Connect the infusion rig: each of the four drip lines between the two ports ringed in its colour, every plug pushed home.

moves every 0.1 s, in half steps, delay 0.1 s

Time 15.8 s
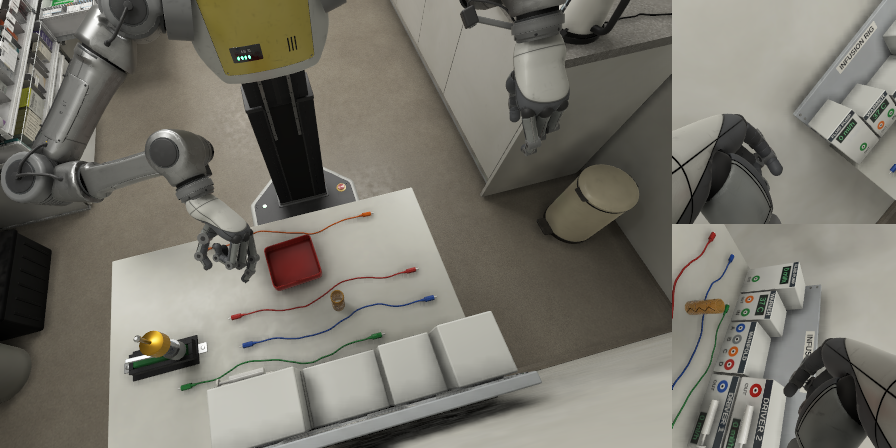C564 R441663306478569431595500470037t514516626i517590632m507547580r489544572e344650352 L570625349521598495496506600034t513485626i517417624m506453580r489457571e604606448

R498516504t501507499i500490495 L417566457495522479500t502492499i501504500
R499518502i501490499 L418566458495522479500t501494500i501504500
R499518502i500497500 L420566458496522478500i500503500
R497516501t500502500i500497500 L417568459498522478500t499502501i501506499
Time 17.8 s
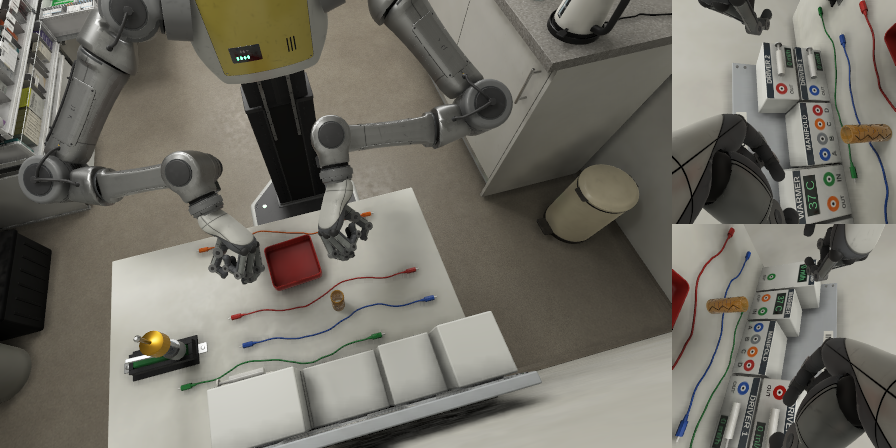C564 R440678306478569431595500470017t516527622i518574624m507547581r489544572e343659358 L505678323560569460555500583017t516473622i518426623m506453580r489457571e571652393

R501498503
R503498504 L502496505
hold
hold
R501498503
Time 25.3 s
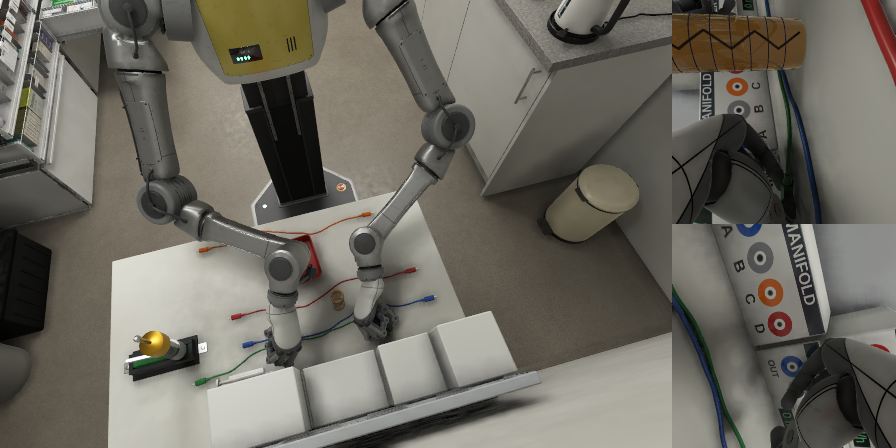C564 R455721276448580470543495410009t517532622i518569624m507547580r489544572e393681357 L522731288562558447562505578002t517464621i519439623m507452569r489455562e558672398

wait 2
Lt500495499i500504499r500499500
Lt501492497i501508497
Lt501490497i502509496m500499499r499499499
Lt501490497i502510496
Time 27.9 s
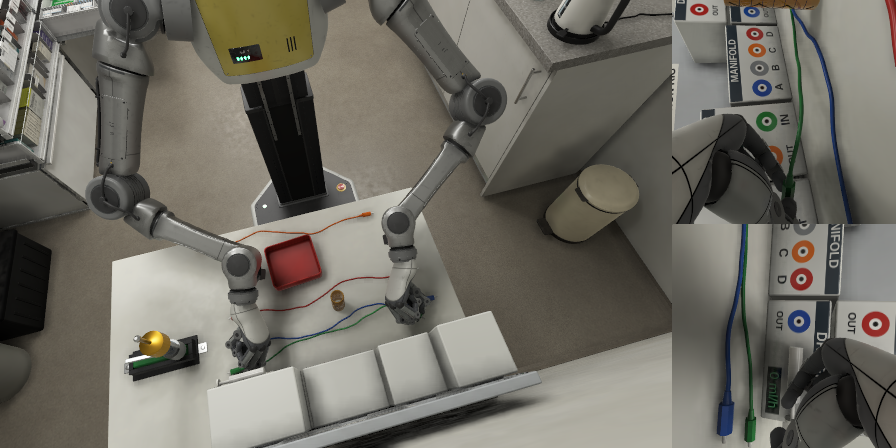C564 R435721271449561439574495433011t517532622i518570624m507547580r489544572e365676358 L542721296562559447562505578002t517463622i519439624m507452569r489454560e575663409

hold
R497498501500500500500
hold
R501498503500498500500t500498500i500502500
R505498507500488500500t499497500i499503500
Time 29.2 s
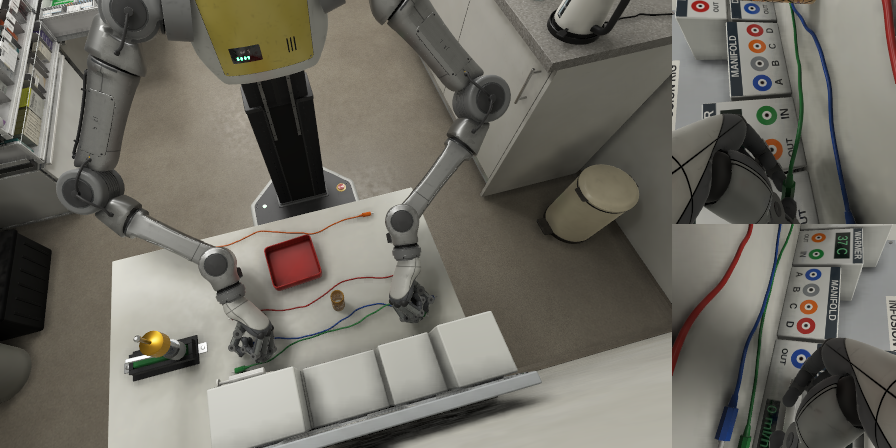C564 R441722272478559422595495469015t516529622i517573624m507547580r489544572e354669358 L543721297562558447562505578002t517463622i519439624m507452569r489454560e577662409

R508536480
R504528484
R500520496
R489508512
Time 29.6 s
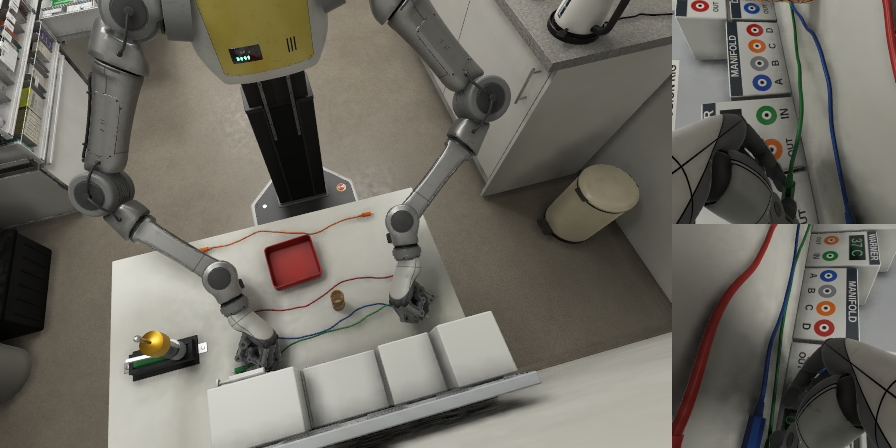C564 R443730268481559422596495473015t516529622i517573624m507547580r489544572e359673359 L543721297562559448562505578002t517463622i519439624m507452569r489454560e577662409

R476500528
R466498539
R465498541
R474494529
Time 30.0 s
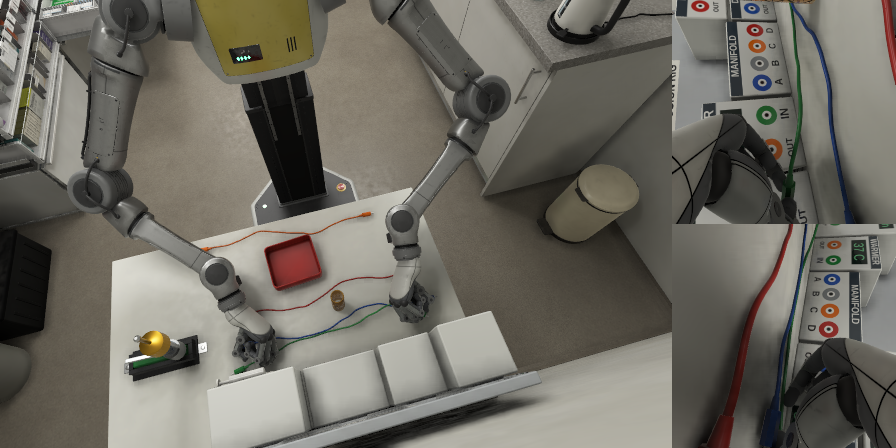C564 R440731272481559422596495473015t516529622i517573624m507547580r489544572e355674362 L543721297562558447562505578002t517463622i519439624m507452569r489454560e577662409

R484488514
R493478501500506500500
R496472495500516500500
R492472494500526500500e516496486
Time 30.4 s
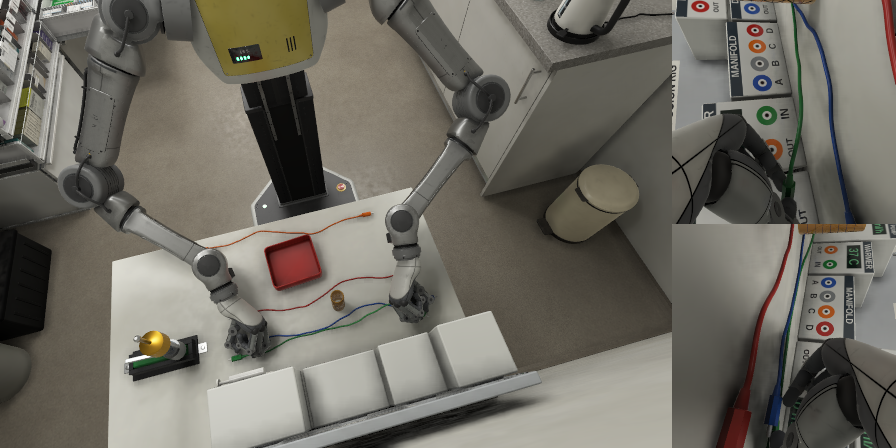C564 R436729276480559422596495472015t516529622i517573624m507547580r489544572e350673364 L543721297562558448562505578002t517463622i519439624m507452569r489454560e577662409

R487478495499534502500e526506489
R486484497499540502500e535516493
R487484495499540502500
R485484494498540499500
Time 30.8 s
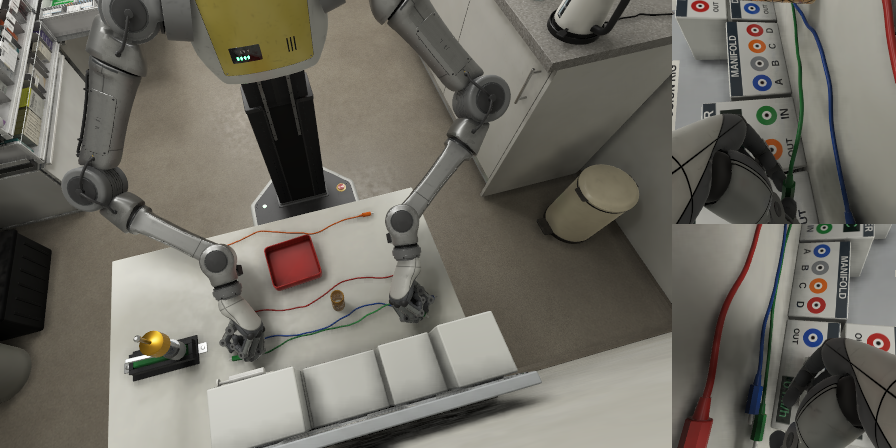C564 R433725274464559428587495452015t516529622i517573624m507547580r489544572e354674362 L543721297562558447562505578002t517463622i519439624m507452569r489454560e577662409

R485484494498540499500
R487486495499538502500
R490486497499532502500
R494490499499520502500
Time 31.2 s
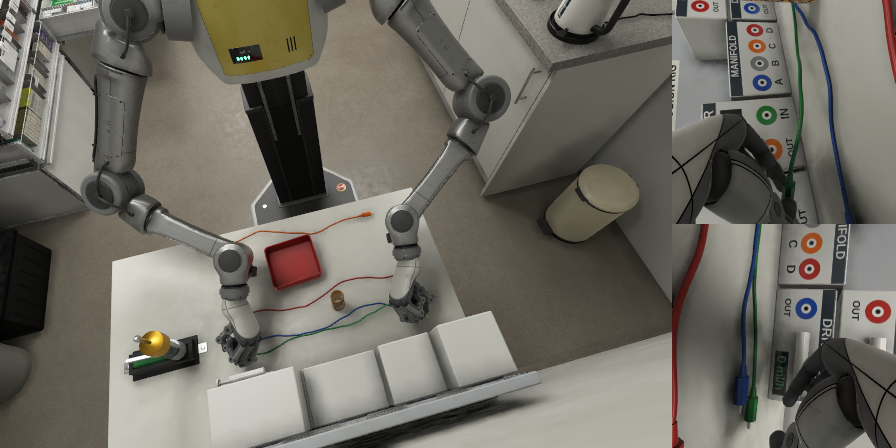C564 R429722273446559440571495430015t516529622i517573624m507547580r489544572e362678362 L543721297562558447562505578002t517463622i519439624m507452569r489454560e577662409

hold
hold
hold
R506510501500496500500t500501500i500498499
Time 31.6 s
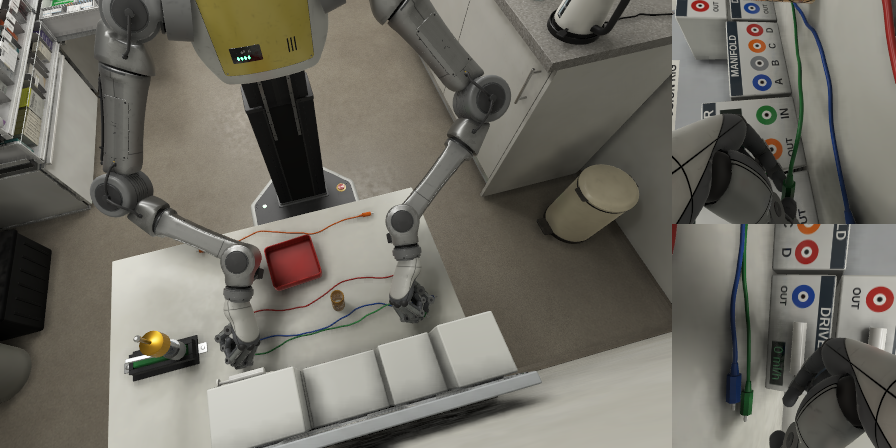C564 R428721273440559445565495424015t516529622i517573624m507547580r489544572e366679362 L543721297562559447562505578002t517463622i519439624m507452569r489454560e577662409

R512520499500492500500t500504499i501495498m500500499r500500499
R513530500500490500500t500501500i500498500m500501500r500500499
R511534501500492500500t500501500i500499500
R506532501i500501501m500500501r500500501e509502500
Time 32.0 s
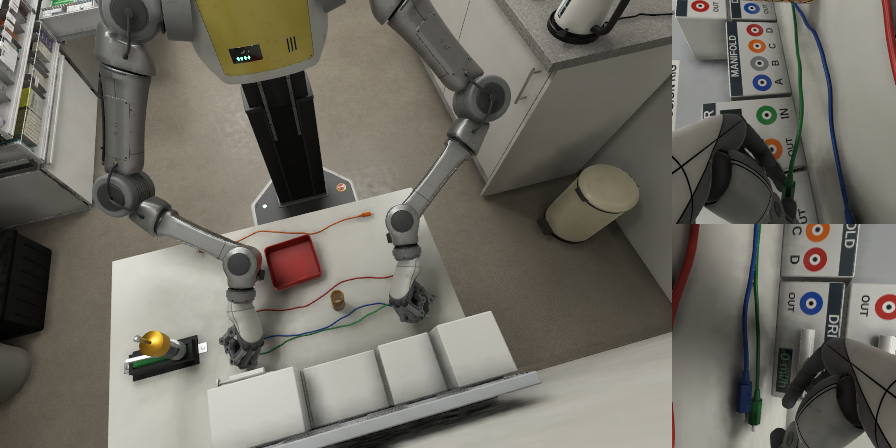C564 R430726273443558442568495427012t516531622i518570623m507547580r489544571e367680363 L543721297562559448562505578002t517463622i519439624m507452569r489454560e577662409

R502526501r500500501
R499518502
R498514504
R501506503
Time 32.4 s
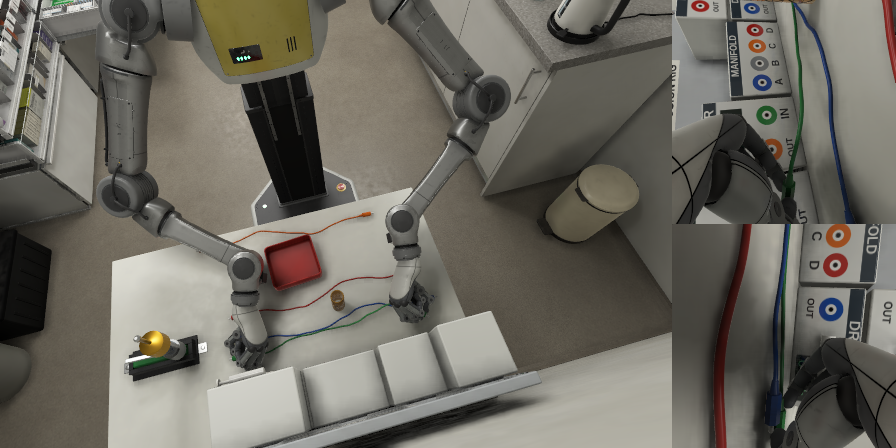C564 R431731273443558442569495428012t516531622i518571624m507547580r489544572e368681363 L543721297562559447562505578002t517463622i519439624m507452569r489454560e577662409

hold
Rt500500501
hold
Ri500498500
Rt501505500i501495500
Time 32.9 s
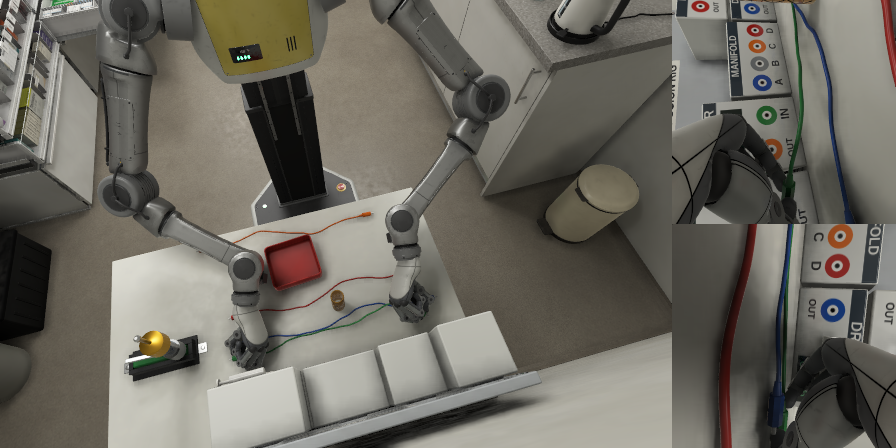C564 R431731273443558442569495428013t516530622i518571624m507547580r489544572e369681363 L543721297562558447562505578002t517463622i519439624m507452569r489454560e576662409

L499498502
Ri500495500
Rt501505500i500494500
Rt501505500
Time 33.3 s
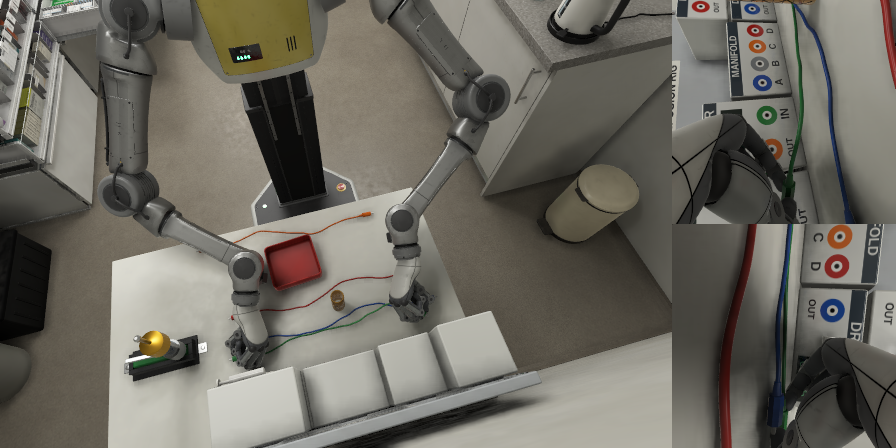C564 R431731273443558442569495428009t517532622i518565624m507547580r489544572e369681363 L543721297562558447562505578002t517463622i519439624m507452569r489454560e576662409

Ri501494500
Rt501506500i501493499
Rt501506500i501493499
Rt500502499i501496498
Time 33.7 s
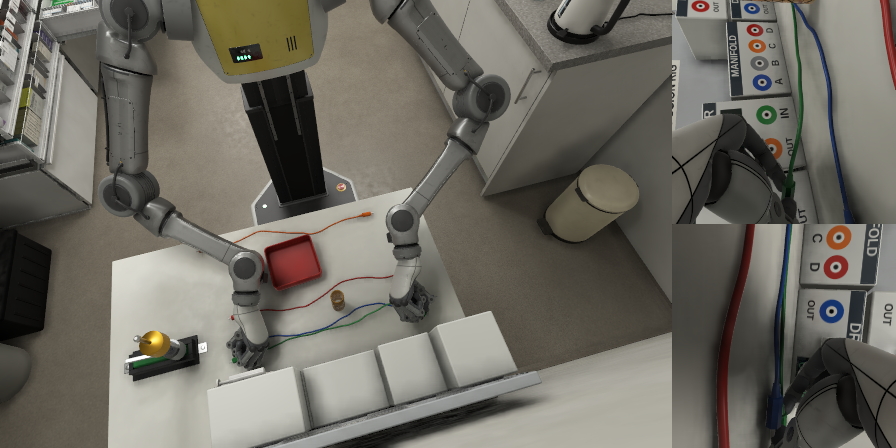C564 R432731273444558441569495428004t517535623i518563625m507547580r489544572e369681363 L543721297562558447562505578002t517463622i519439624m507452569r489454560e576662409

Rt501506497i502492495m500500498r500500498
Rt501510496i503488493m500500496r500500497
Rt501512496i502488494r500500497
Rt501511496m500500497r500500497
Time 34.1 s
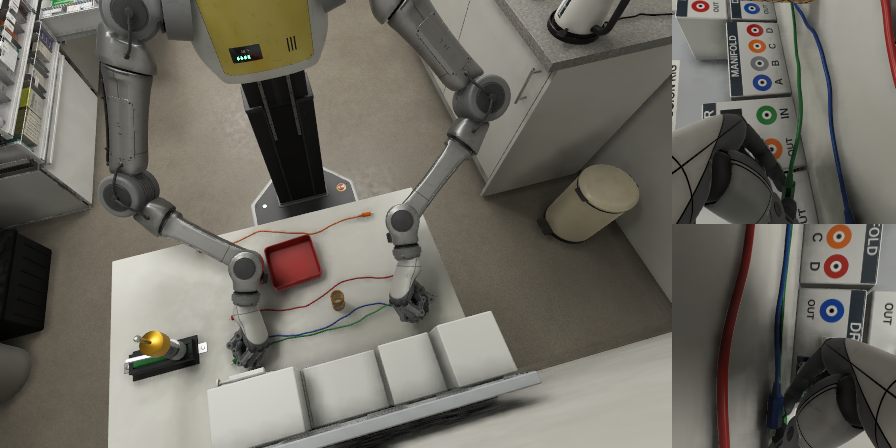C564 R431731272444558441569495428001t517537622i520560623m507547577r489544569e369681363 L543721297562558447562505578002t517463622i519439624m507452569r489454560e577662409

R495504504t501510497m500500497r500500497
R495496504t501510497m500500497r500500497
R495486504t501510497m500500497r500500497
R496472503t501511496i502491496m500500497r500501497
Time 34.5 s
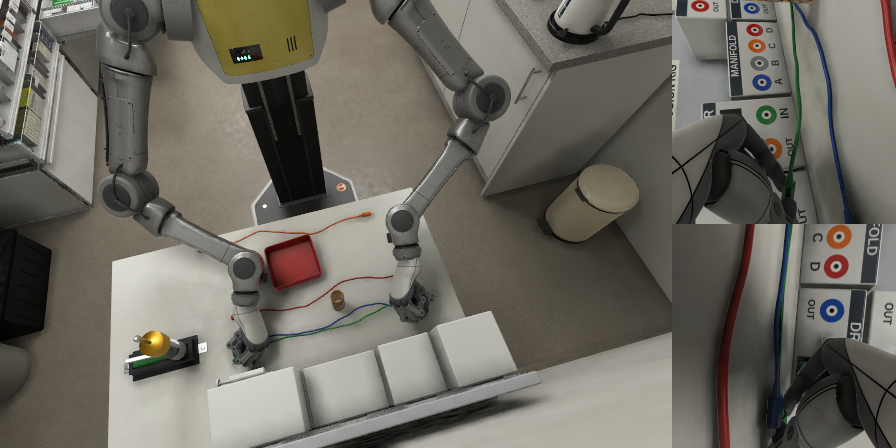C564 R431731273444559442569495428000t517536622i519559623m507547574r489544566e368681363 L543721297562559448562505578002t517463622i519439624m507452569r489454560e577662409

R499464502t501508497i501495498m500500497r500501497
R499474502t500505498i500497499m500500497r500501497
Rt500505498i500497499m500501497r500501498
Rt500505498r500501499
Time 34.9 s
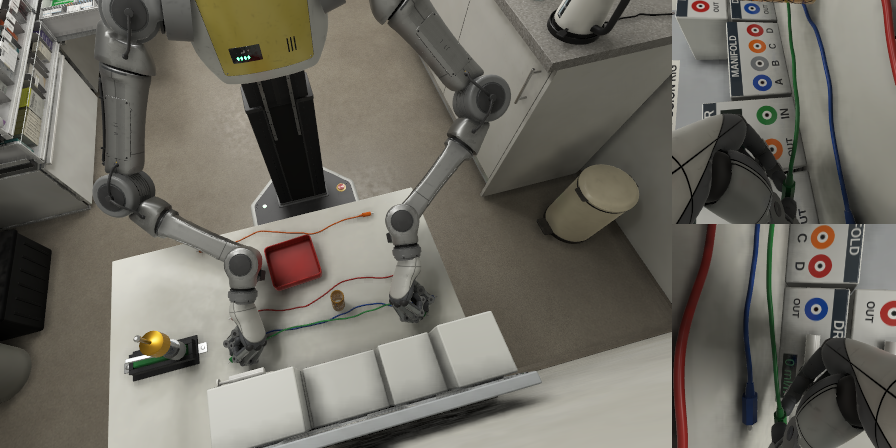C564 R431726273444559442569495428001t517536622i519560623m507547570r489545562e367680362 L543721297562558447562505578002t517463622i519439624m507452569r489454560e577662409

Rm500501499
hold
hold
R499488502 L499490502
R499472502 L499478502
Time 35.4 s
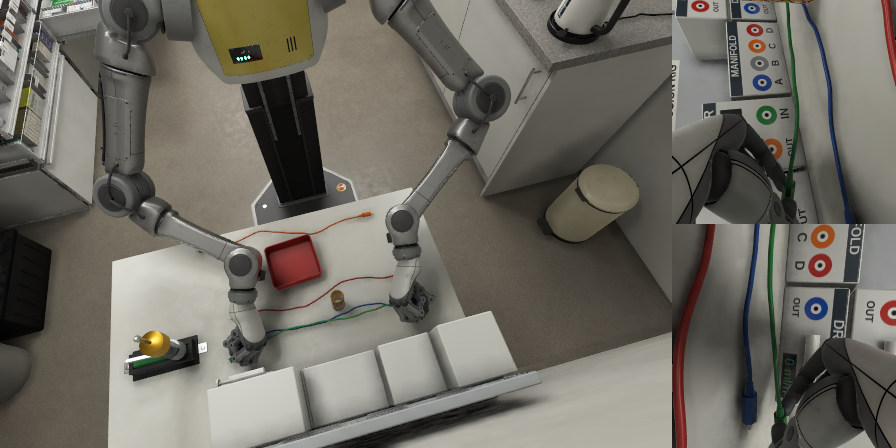C564 R431725273443559442569495428002t517536622i519560623m507548568r489546561e367680362 L543721297562559448562505578002t517463622i519439624m507452569r489454560e577662409

R499444502500498500500 L499458502
R501418503e482470477 L499440502
R501400503500496500500e480460469 L499426502
R503390504501492503500t501506498r500501500 L499420502500502500500
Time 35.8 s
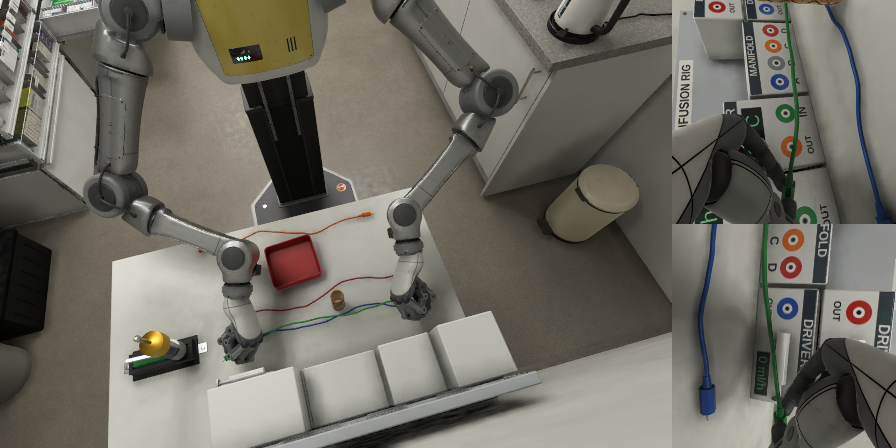C564 R431713273444559441570495429002t517536622i519560623m507548568r489546561e364676360 L543712297562558447562505578002t517463622i519439624m507452569r489454560e579658409

R506390505502488505500i501495498 L499418502502504501500
R514388507503484508500i501496499 L501418503503508499500e527438491
R526394511503482508500r500500499 L501418503503510499500e528432494
R534394513503480508500 L500418504503514499500i501504499r500500501e527430496
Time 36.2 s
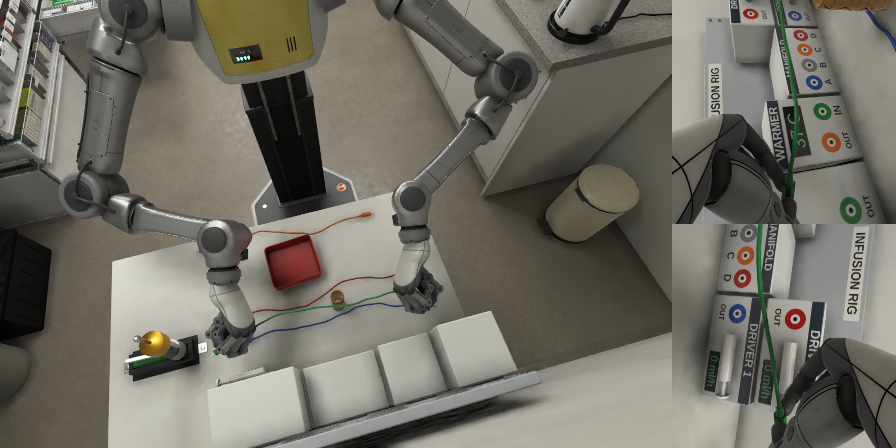C564 R434688274449557436578500437002t517536622i519561624m507548568r489547561e359665352 L543693297559559445566504575002t517463622i519439624m507452569r489454560e586644408

R547402518503478508500t500505498 L502418505503514499500
R556408522503478508500t500506498e525450457 L503416506504514497500t501493497i501505498
R568418526503478506500t500505498e540454458 L505416507504514497500t500494498i500504499
R577428526503478506500r500500501e553458460 L506418510503516499500
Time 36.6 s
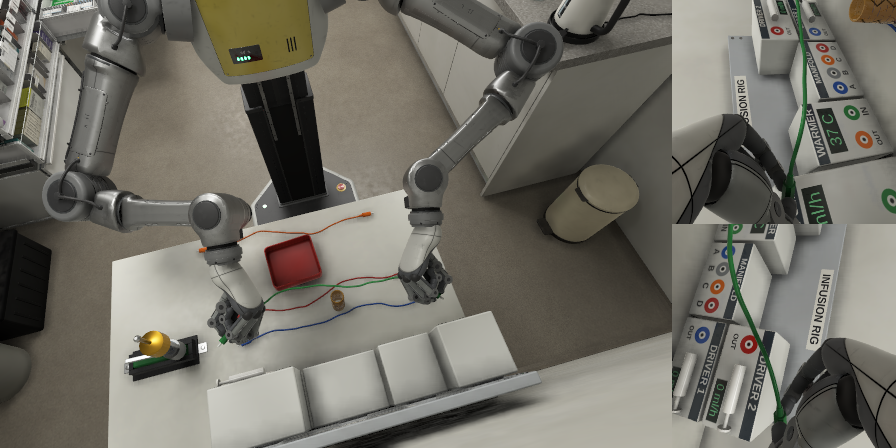C564 R444671277455556430586505449002t517536622i519561624m507548568r489546560e361657346 L544679297555559441572502569002t517463622i519439624m507452569r489454561e591633408

R586444529503478508500 L507422513503516499500i501505499
R594456531503478508500 L511424514503514499500i501505498r500500499
R599472531503478506500 L515446515503514499500
R601486532503478506500 L518476514504514497500
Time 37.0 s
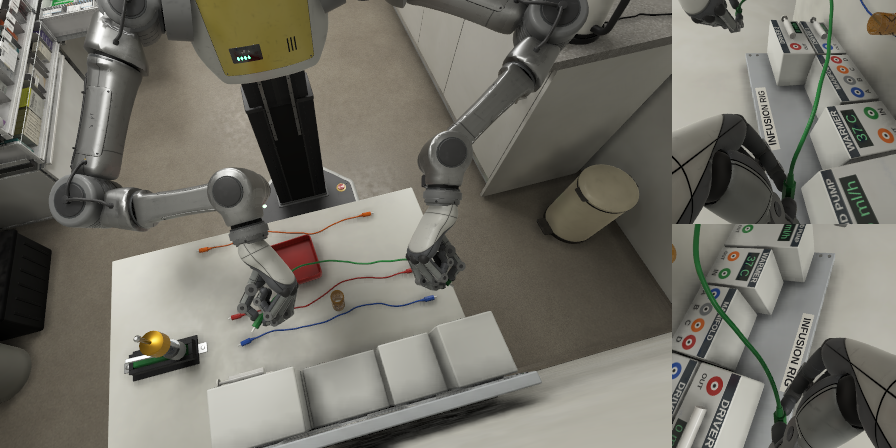C564 R463660282464555425592511463002t517536622i519561624m507548568r489546561e373650338 L545663299549560437579500561002t517463622i519439624m507452569r489454561e595618412

R602504530503478508500 L520516510504516497500
R601518528503478508500 L518546505504516500500
R596534523503478508500t501506498e570498496 L516568499504516500500
R592546518503478506500t501507498i500495498e564500499 L513576498503514499500r500500501
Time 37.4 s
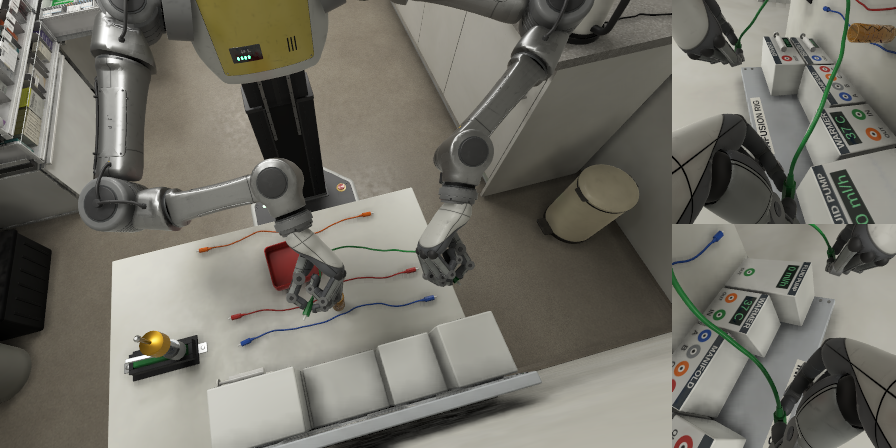C564 R485662287472555421596517478002t517536622i519561624m507548568r489546561e389649335 L549668301542561433586497552002t517463622i519439624m507452569r489454560e597615417

R585560515503478506500t501508497i501493497r500500499 L510578494502514496500
R577568513503476506500t501510496i501492496 L506576492504514497500
R568578508503476506500t502511496i502491496 L505576491503516499500
R559586504503476506500 L505576491503516499500
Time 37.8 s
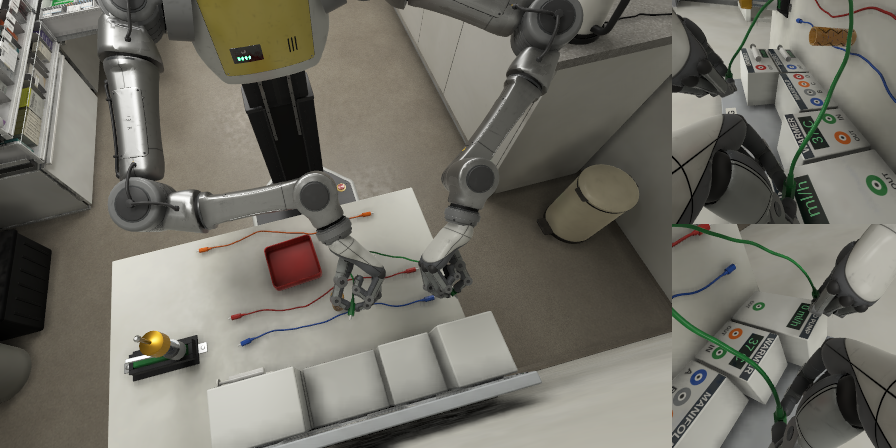C564 R505677289482555419597524495001t517537622i519560623m507548568r489546560e404651336 L552687298535562430591495541002t517463622i519439624m507452569r489454561e596625416

R550594499503478506500 L505576491503516499500
R543598495503478506500t502512496i501490496m500501499 L504576488504514497500
R533602492503476506500t502512496 L504576488504514497500
R526604489503476506500 L504576488504514497500
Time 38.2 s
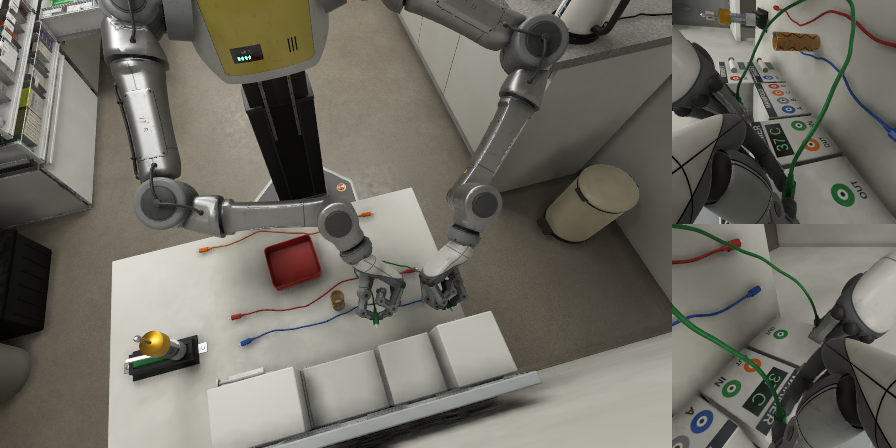C564 R515694289490556418595529508001t517537622i519560624m507549568r489546560e409655339 L553701296529564428594493532002t517463622i519439624m507452569r489454561e594632414

R516604486503478506500 L504572488503514499500
R512598486503478506500 L502568488503514499500
R506580488503482504500 L500554491501512498500
R503556490502488501500 L500538496501508498500
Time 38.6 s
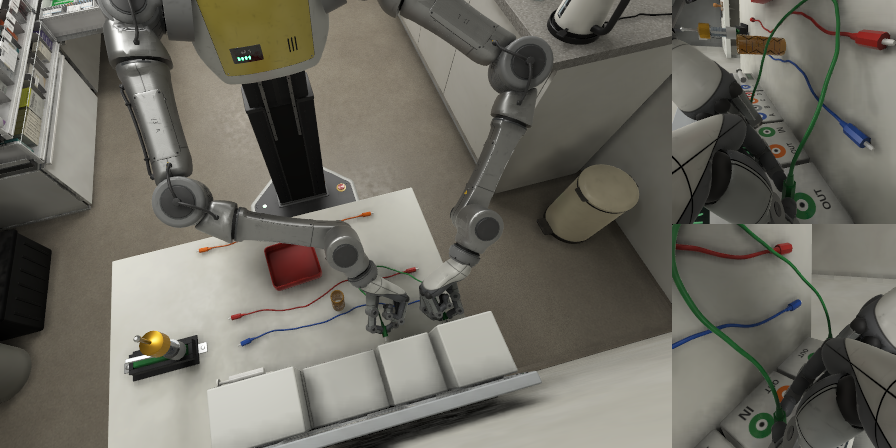C564 R520715286500558418591534523002t517537622i519560624m507549567r489546560e415659343 L554716293522565427597492522002t517463622i519439624m507452569r489454561e589639409

R497530496502494501500 L498518499
Ri502491496 L497504501
Rt501508497i501495498
Rt501506498i500497499
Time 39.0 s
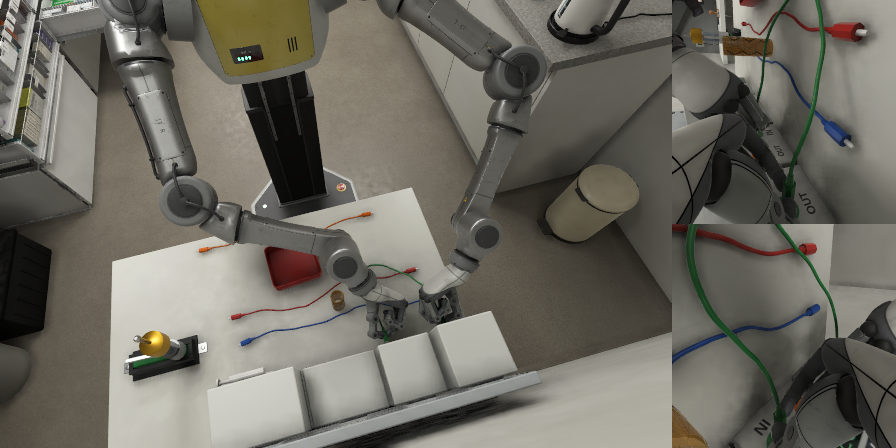C564 R520721285502558419590534527002t517537622i519560624m507549567r489546560e417661344 L554720292521565427598491520002t517463622i519439624m507452569r489454561e587642407

Rm500499501
Rr500500501
R497498501
R495498502
hold
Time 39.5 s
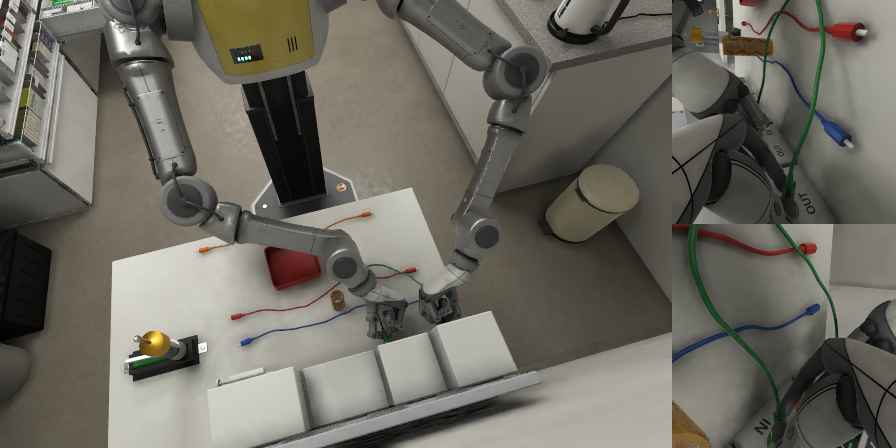C564 R520721284502558419590534527002t517537622i519561625m507548568r489546561e417661344 L554720292521565427598491520002t517463622i519439624m507452569r489454561e587642407

hold
hold
R498496499498504499500t501507497i501495497 L497498496500498500500t501493497i501505498
R498496495496508498500t501509497i501493497 L497498492502496501500t501491497i501507497
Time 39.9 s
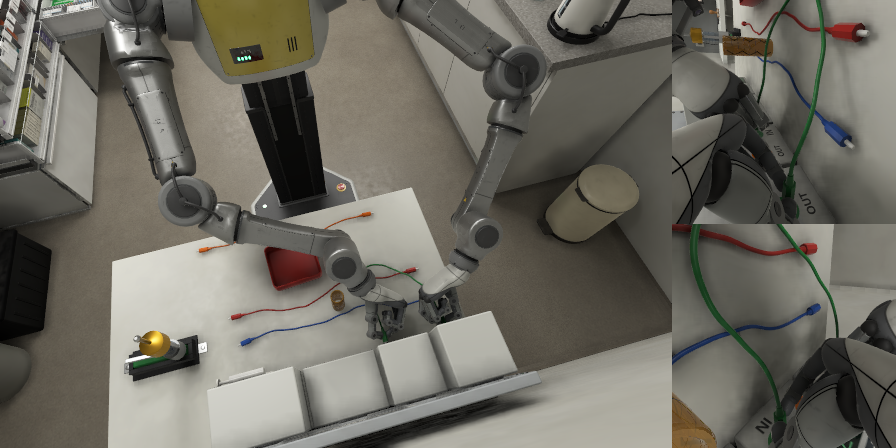C564 R520721284502558419590534526002t517537622i519561624m507548568r489546561e417661344 L554720292521565427598491520002t517463622i519439624m507452569r489454561e586642407

R499496493i501492497 L498498490m500500499r500500499
R499498493r500500499 L500498491501498498500t501490497i501508497
L501498494t501490496
R497498496t502510496i502491496 L499496497t501490496
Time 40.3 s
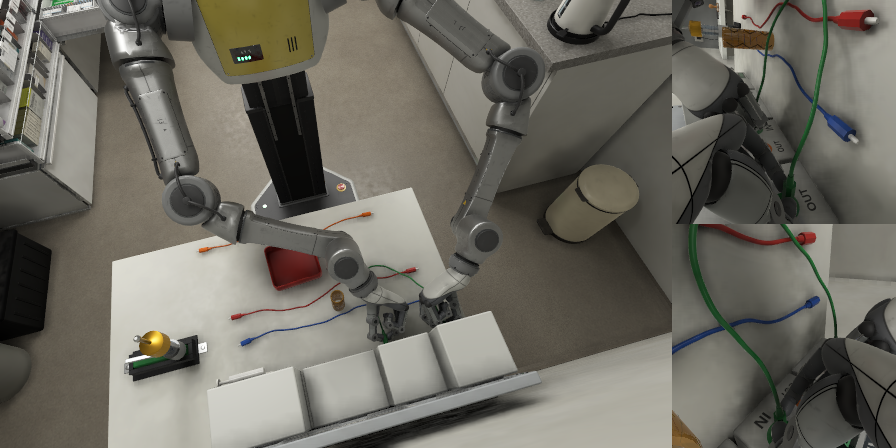C564 R520721283500557418591534524001t517537622i519560624m507548568r489546561e418662345 L554721290522566428597491522001t517463622i519440624m507452568r489454561e585642405

Rt502512495i502489495 Lt501490496r500499500
R499498497t502510496i502491496m500501499 L498498499
R499498497t502512495i502490495
R500498496t502514495i502488494 L499498497
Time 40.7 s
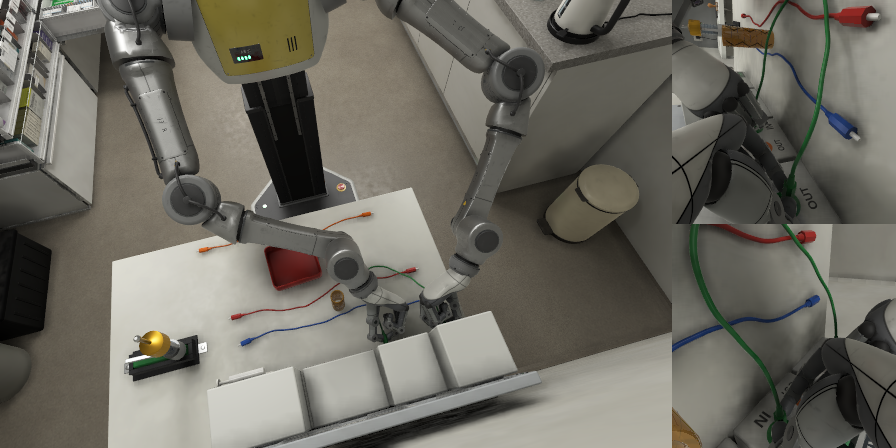C564 R520721282500557418591534523001t517537622i520560624m507549568r489546560e418661345 L554720290522565428597491522001t518463622i519439624m507452568r489453560e585642404

Rt502516494i502486493 L500498496
R500500496t502518493i502485492 Lt501490496i502509496
Rt503520492i503483491 Lt501488496i502511495
R499500497t503520492 L499500497t501486495i502512494
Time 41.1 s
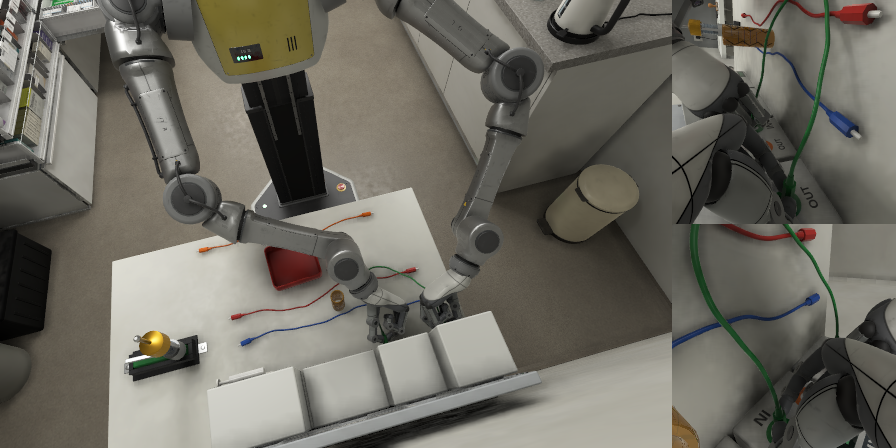C564 R520721282500557418591534523001t518537621i523559624m507549567r489546560e419661345 L554720289522565428597491522001t518462622i519440624m507452568r489453560e585642404

Rt503520492 Lt502484494i503514493
Rt503520492 Lt502482493i503516492
Lt502481492i502517490
Lt502481492i499517490
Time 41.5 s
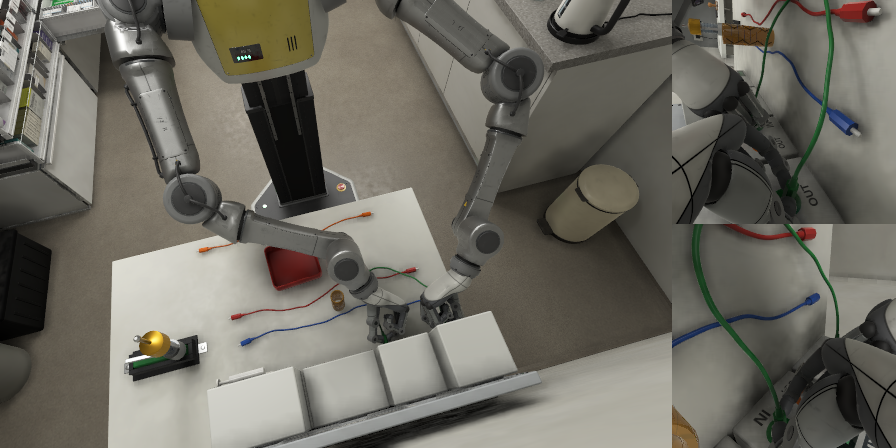C564 R520721282500557418591534523001t517537622i520559624m507549567r489546560e419661345 L555720289522565428597491522000t518462622i523440624m507452568r489453560e585642404

Lt502484494i501515492
L497498501t501494498i502506498
L496498503t500500499i502500501
Lt500500499i502499500
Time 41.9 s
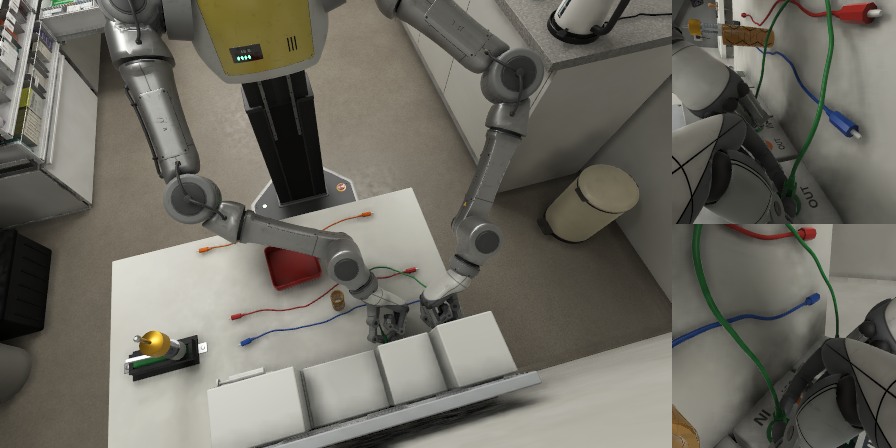C564 R520721282500557418591534523001t517537622i520559624m507549567r489546560e419661345 L554720289522565428597491522001t517463622i520440624m507452568r489453560e585642404

Lt500501500
L498500504i501499499
L498502508498500499500t500502500i501498500
L499504511t499504500i501496500
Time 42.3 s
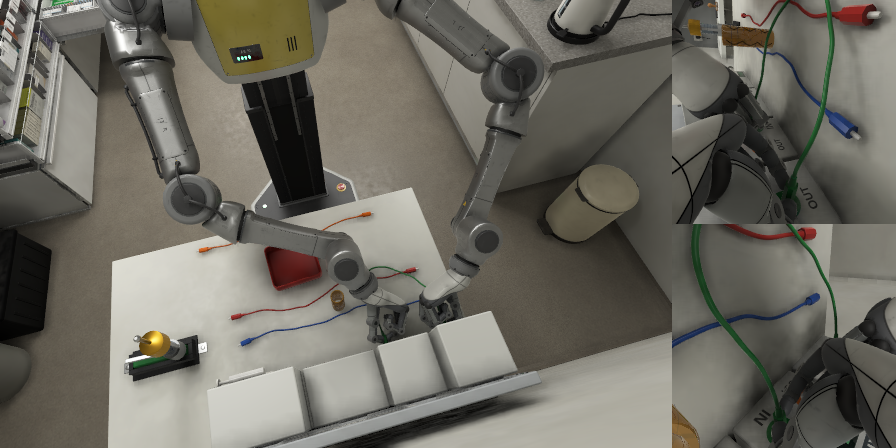C564 R520721282500557418591534523001t517537622i520559624m507549567r489546560e419661345 L554721290522565428597491522004t517465622i522438624m507452568r489453560e585642404

L500506513498500499500
Lt500502501i499495500m500501505r500502505
Lt500500501i498497500m500501506r500503507
Lt500498501m500500506r500503507
